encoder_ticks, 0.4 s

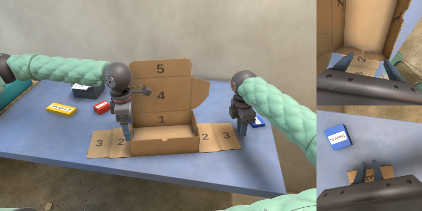R joints 108 67 -111 101 90 -87 -83, 757 -512 824, 2 -11 -99, -90 -44 2, 20. L joints 93 20 -84 115 95 -90 27, 583 -129 883, -1 -8 -100, -93 -35 4, 89. Torso joints 466. Camera -33 -470 1466, 77 28 -57, 32 -95 -3
3278,2808,789,3201,3071,1061,1108,20,3105,2272,1094,3358,3130,1020,2351,89,466

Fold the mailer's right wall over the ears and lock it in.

3268,2807,789,3209,3066,1069,1119,20,3103,2271,1083,3360,3115,1021,2353,93,465
